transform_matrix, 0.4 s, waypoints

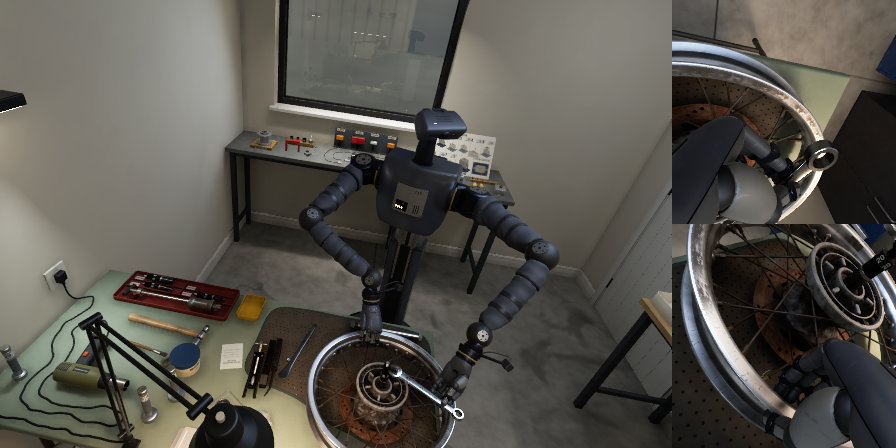R 487 52 99, -11 -8 -99, 81 57 -14, 16, tips 21 34 123, 20 64 125, 4 66 126, -12 62 121, -27 59 109. L 699 336 213, 95 -30 -12, 9 -9 99, 0, tips 17 -40 123, 21 -53 126, 6 -53 125, -13 -53 122, -27 -47 108. Base. Camera 1413 247 1157, -78 -32 -54, -45 89 11
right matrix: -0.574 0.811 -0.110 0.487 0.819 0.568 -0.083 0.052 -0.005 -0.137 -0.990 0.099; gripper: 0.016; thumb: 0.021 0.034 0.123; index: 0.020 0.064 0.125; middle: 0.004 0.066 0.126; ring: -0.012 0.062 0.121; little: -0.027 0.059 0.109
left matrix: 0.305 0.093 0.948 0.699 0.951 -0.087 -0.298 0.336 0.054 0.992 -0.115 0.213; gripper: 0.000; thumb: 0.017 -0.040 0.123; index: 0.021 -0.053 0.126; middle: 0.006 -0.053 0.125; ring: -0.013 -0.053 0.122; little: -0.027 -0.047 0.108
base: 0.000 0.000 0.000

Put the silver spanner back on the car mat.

right matrix: -0.567 0.812 -0.142 0.486 0.824 0.558 -0.098 0.050 -0.001 -0.173 -0.985 0.097; gripper: 0.019; thumb: 0.021 0.031 0.123; index: 0.020 0.066 0.125; middle: 0.004 0.068 0.126; ring: -0.012 0.064 0.121; little: -0.027 0.062 0.109
left matrix: 0.303 0.095 0.948 0.699 0.952 -0.082 -0.295 0.358 0.050 0.992 -0.115 0.237; thumb: 0.022 -0.082 0.095; index: 0.018 -0.023 0.110; middle: 0.005 -0.040 0.118; ring: -0.012 -0.047 0.119
